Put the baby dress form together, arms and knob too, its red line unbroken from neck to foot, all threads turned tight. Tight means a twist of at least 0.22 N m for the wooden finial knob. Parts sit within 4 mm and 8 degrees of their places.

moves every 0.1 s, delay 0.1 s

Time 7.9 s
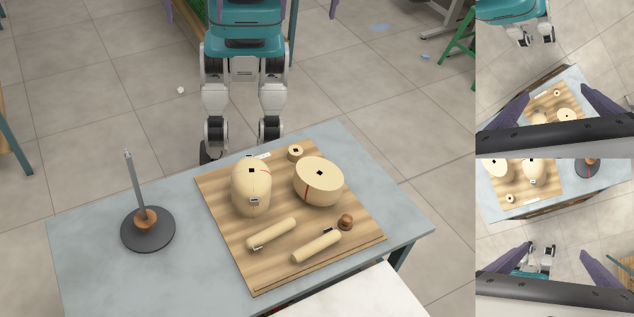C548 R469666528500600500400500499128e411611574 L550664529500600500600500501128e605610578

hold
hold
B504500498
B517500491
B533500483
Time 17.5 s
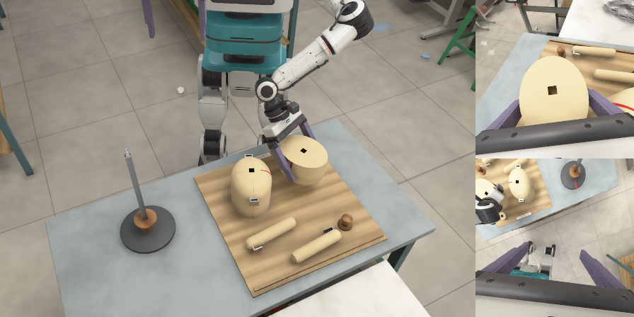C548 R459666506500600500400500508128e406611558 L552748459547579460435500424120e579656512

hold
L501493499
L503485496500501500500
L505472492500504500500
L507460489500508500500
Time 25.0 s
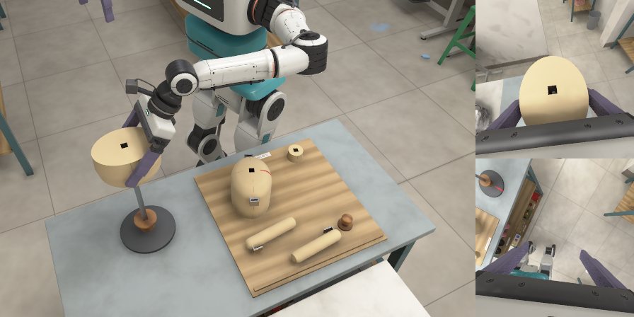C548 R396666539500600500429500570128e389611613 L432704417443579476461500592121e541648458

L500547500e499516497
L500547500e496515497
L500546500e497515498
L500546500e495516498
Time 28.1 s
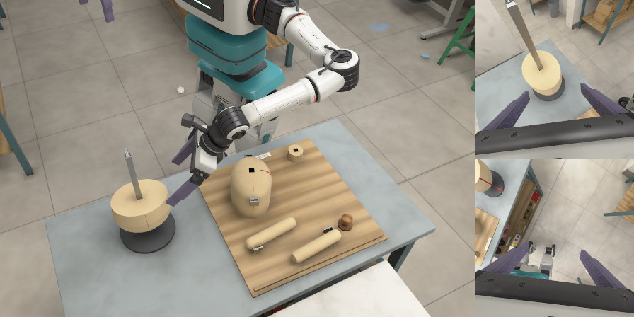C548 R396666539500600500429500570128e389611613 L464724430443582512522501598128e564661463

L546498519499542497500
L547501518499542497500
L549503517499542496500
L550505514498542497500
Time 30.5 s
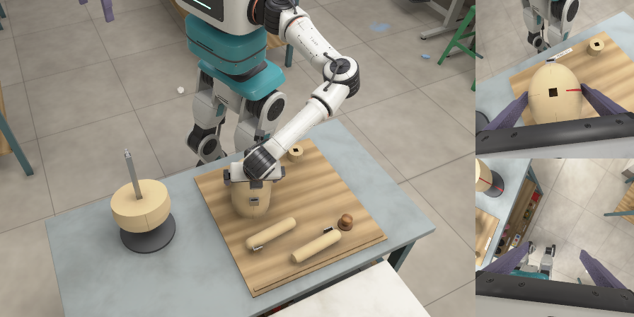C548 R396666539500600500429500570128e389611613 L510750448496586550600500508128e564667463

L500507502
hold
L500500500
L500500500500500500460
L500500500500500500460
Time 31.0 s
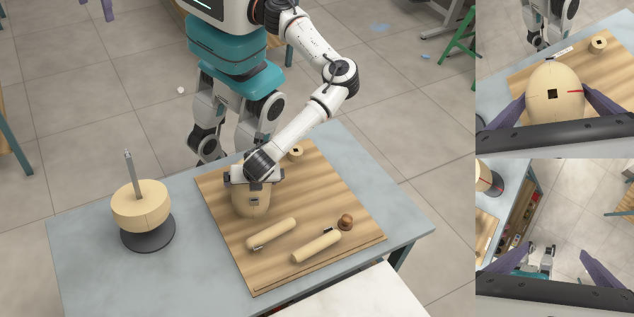C548 R396666539500600500429500570128e389611613 L510752449496587550600500508128e564667463

L500500500500500500460
hold
L500500500500500500490
L500500500500500500490
L500500500500500500490
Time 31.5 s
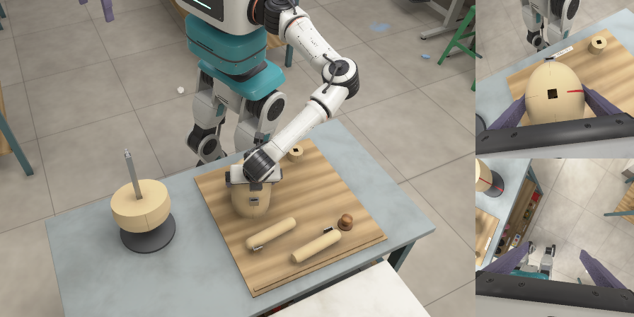C548 R396666539500600500429500570128e389611613 L510752449496587550600500508118e564667463

L500497500
L500492500
L500484500e504493501
L500478500
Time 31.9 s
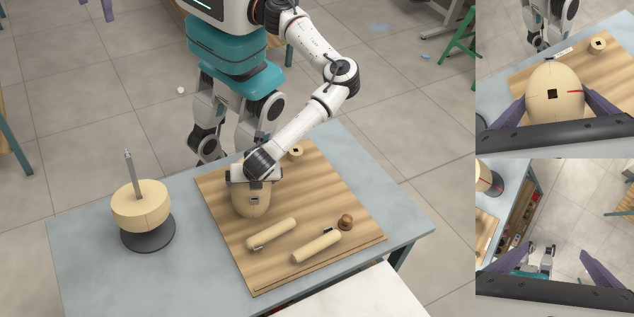C548 R396666539500600500429500570128e389611613 L510748449496587550600500508118e565666464

L499477500
L500480500
L500487499
hold
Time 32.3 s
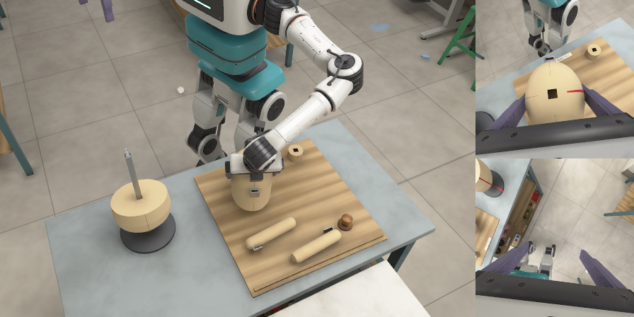C548 R396666539500600500429500570128e389611613 L510741448496587550600500508118e566664464

hold
hold
L496493498
L490485496500498500500
L480472491500493500500
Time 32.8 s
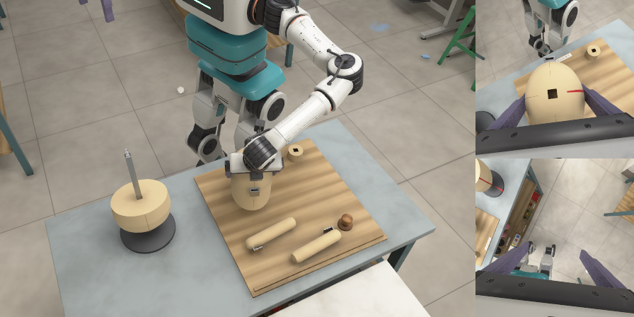C548 R396666539500600500429500570128e389611613 L509739448496587550600500508118e565664464

L472460487500488500500
L467451486500480500500
L465447485500472500500
L465444485500469500500e498484501
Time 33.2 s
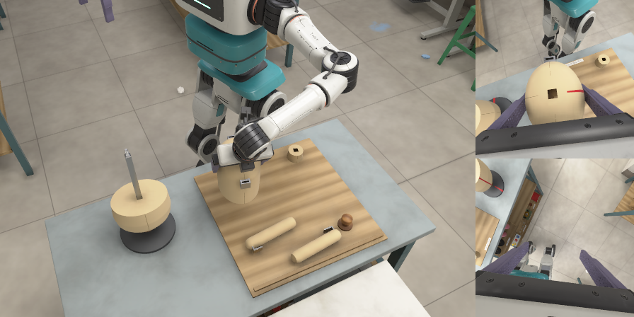C548 R396666539500600500429500570128e389611613 L494718441481587546592500538118e561660462

L466443486500468501500e499483501
L467443486500468501500e498483501
L468443487500468500500
L469442488500468500500
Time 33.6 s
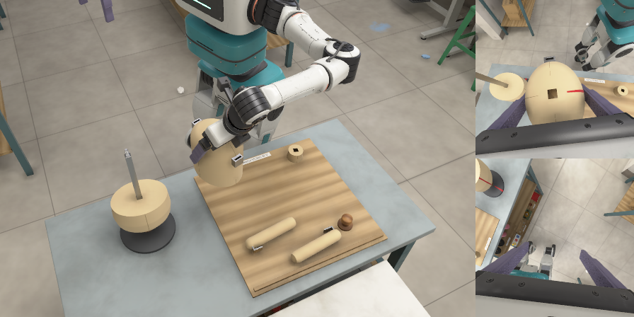C548 R396666539500600500429500570128e389611613 L481696436464587534568500573118e560652462

L470441489500468501500
L470441490500468501500
L470443490500469500500
L467447490500469500500
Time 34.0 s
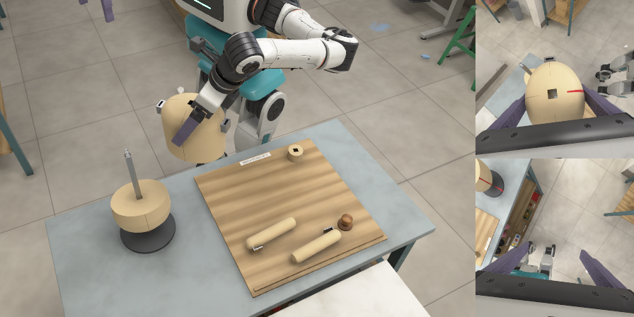C548 R396666539500600500429500570128e389611613 L468671431452587513526500597118e554642463

L462454489500469501500e472468504
L455468486500471501500e465470505
L451482482500473500500e457475505
L450497480499478500500
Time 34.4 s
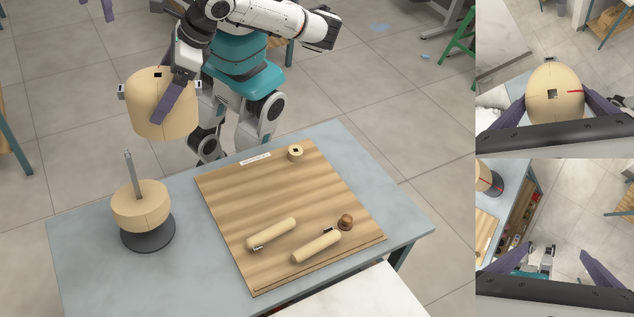C548 R396666539500600500429500570128e389611613 L447653424452587488476500597118e538630464

L454507480499485501500
L469512485500492501500
L484512491
L494507496500499500500
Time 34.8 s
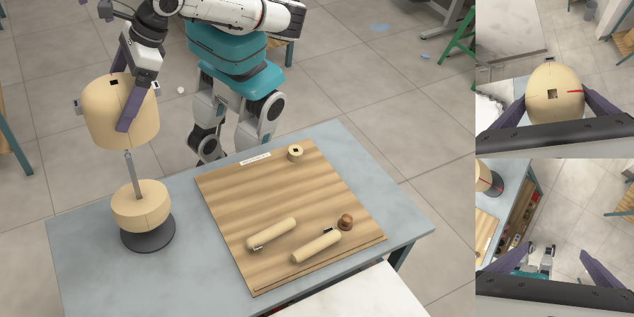C548 R396666539500600500429500570128e389611613 L433656418454587481462500593118e524628465

hold
hold
L501500500
hold
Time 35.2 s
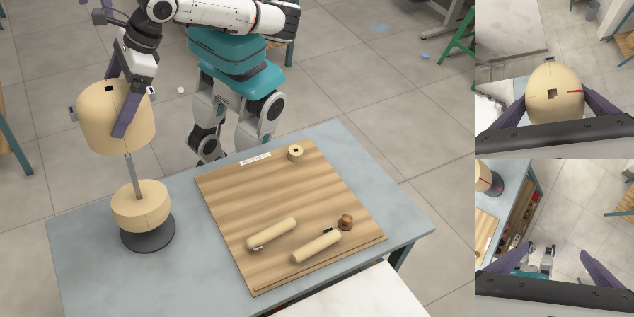C548 R396666539500600500429500570128e389611613 L432657417454587481462500592118e523629465

hold
hold
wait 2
L501505500
L501512500
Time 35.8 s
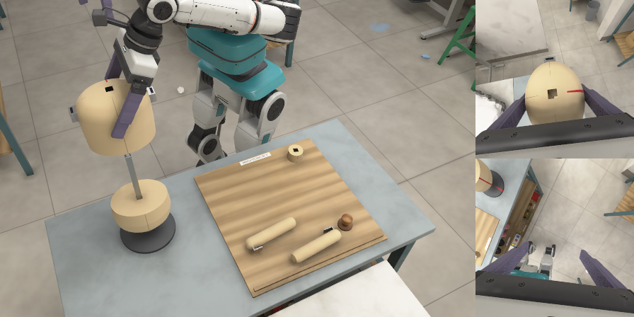C548 R396666539500600500429500570128e389611613 L432658417454587481462500592118e524629465

L500519500
L500522500499500500500
L500520500
L500516501
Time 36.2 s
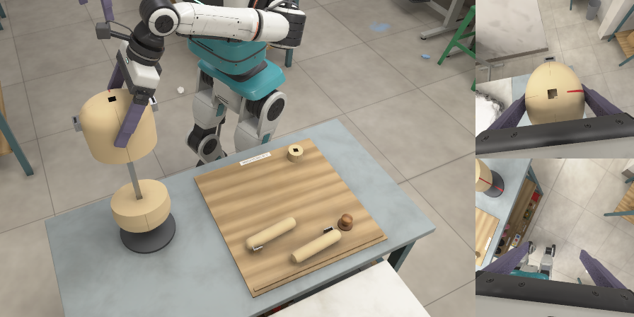C548 R396666539500600500429500570128e389611613 L432667417454587480462501592118e527633462

L500515501
L500515500
L501517500
L501520500
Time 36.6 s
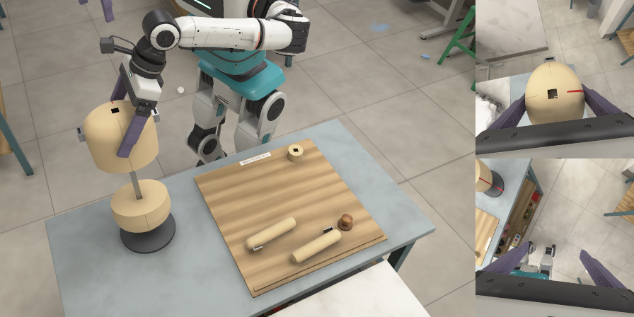C548 R396666539500600500429500570128e389611613 L432675417454586480462501592118e529636461

L500529500
L500539500e508512496
L500545500e508514496
L500547500e506517495
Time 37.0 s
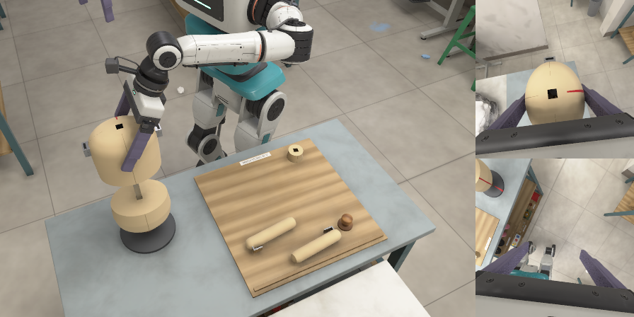C548 R396666539500600500429500570128e389611613 L432689417454587480462501592118e532642459

L500546500e503517495
L500542500e502516496
L501531500e503510498
L500522500
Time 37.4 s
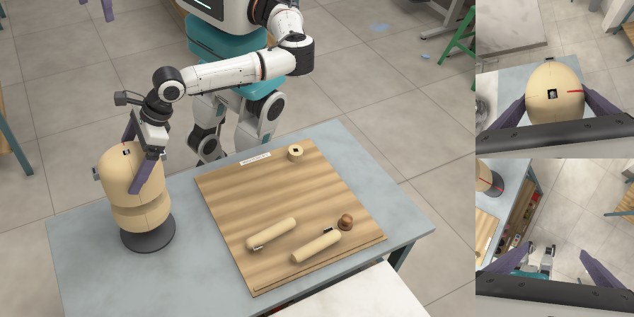C548 R396666539500600500429500570128e389611613 L432708417454587480462501592118e533648457

L500513500500500500500
L500509500
L500504500
hold
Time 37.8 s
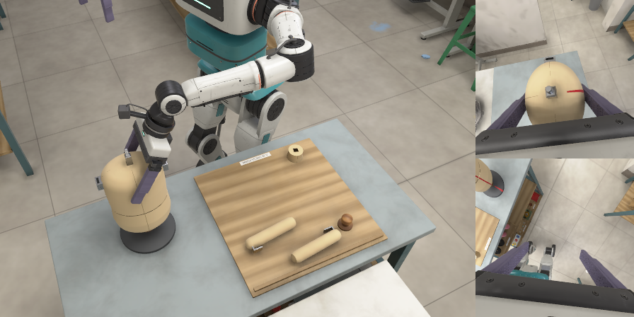C548 R396666539500600500429500570128e389611613 L432714417454587481462500592118e533650457

hold
L500501500500500500510
hold
hold
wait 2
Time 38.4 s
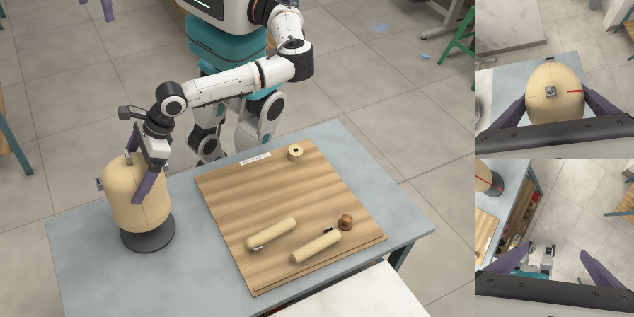C548 R396666539500600500429500570128e389611613 L432714417454587481462500592128e533650457

hold
L502496501
L505490502
L511480504
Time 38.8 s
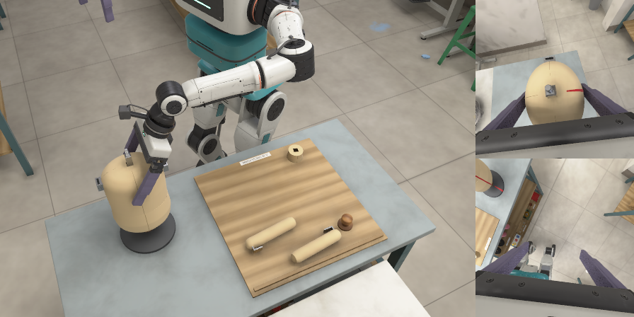C548 R396666539500600500429500570128e389611613 L433713417454587480462501592128e534649457

L518468507
L522457510500500500460
L525450512500500500460
L528449514500500500460
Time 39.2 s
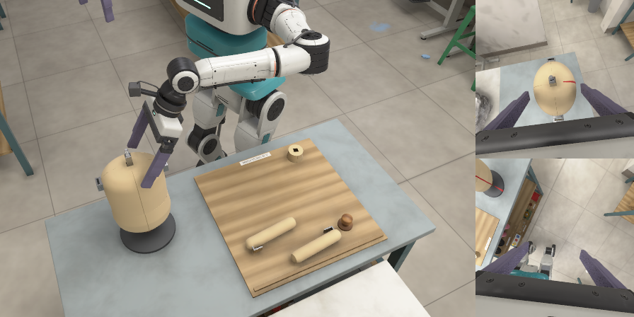C548 R396666539500600500429500570128e389611613 L444692422453586480462501592113e544645459

L531451514500500499460e526487510
L534456514501500499473
L537465515501501499500
L539477516501504499500
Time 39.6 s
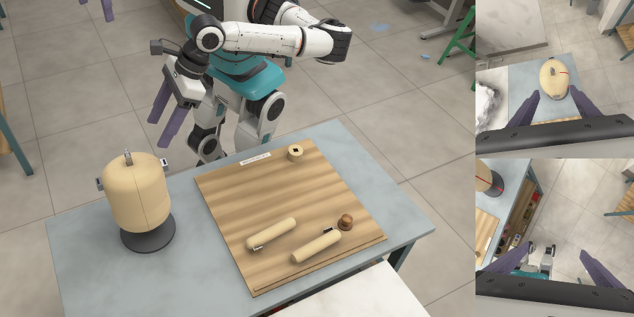C548 R396666540500600500429500570128e389611613 L457676428453586480462501592075e556641464

L541490517501507499500
L543504519501513498500
L545517522501520497500
L545527525501525497500
